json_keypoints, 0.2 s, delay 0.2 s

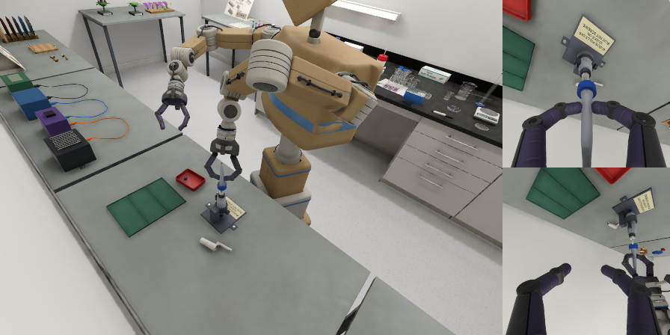R 503 -43 279, 26 83 -50, -95 30 0, 46, tips 0 -32 146, 0 31 146. L 382 200 207, 18 33 -93, -88 48 0, 9, tips 0 14 130, 0 -12 131. Base. Camera 540 752 808, -31 -66 -68, -93 35 9
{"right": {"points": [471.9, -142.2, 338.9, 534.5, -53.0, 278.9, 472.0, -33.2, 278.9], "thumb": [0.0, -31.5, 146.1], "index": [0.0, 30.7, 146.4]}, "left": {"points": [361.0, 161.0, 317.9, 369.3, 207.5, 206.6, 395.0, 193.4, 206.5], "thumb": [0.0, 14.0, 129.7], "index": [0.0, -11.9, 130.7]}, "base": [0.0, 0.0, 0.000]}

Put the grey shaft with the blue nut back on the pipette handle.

{"right": {"points": [472.1, -142.3, 338.8, 534.8, -53.1, 278.7, 472.1, -33.3, 278.8], "thumb": [0.0, -31.3, 145.5], "index": [0.0, 30.1, 146.5]}, "left": {"points": [361.1, 160.4, 288.3, 373.5, 204.6, 176.9, 391.1, 194.9, 176.9], "thumb": [0.0, 1.0, 121.7], "index": [0.0, 9.1, 115.7]}, "base": [0.0, -0.1, 0.000]}
